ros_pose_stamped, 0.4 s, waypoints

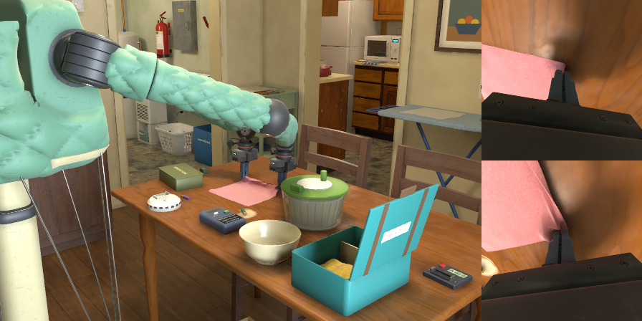R 912 -102 33, -7 1 -100, 100 0 -7, 2. L 886 110 32, -8 0 -100, 100 -1 -8, 3. Base. Camera -450 -1499 720, 61 74 -28, 77 -64 -1
right_pose: {position: {x: 0.9117, y: -0.1020, z: 0.0325}, orientation: {x: -0.708, y: -0.705, z: 0.024, w: 0.028}}
right_gripper: {position: 0.0023}
left_pose: {position: {x: 0.8857, y: 0.1099, z: 0.0322}, orientation: {x: -0.709, y: -0.705, z: 0.027, w: 0.027}}
left_gripper: {position: 0.0026}
base: {forward: 0.0000, left: 0.0000, turn_left: 0.000}

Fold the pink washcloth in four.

right_pose: {position: {x: 0.8976, y: -0.1034, z: 0.0475}, orientation: {x: -0.709, y: -0.705, z: 0.026, w: 0.026}}
right_gripper: {position: 0.0030}
left_pose: {position: {x: 0.8748, y: 0.1124, z: 0.0422}, orientation: {x: -0.708, y: -0.705, z: 0.026, w: 0.028}}
left_gripper: {position: 0.0033}
base: {forward: 0.0000, left: 0.0005, turn_left: 0.000}
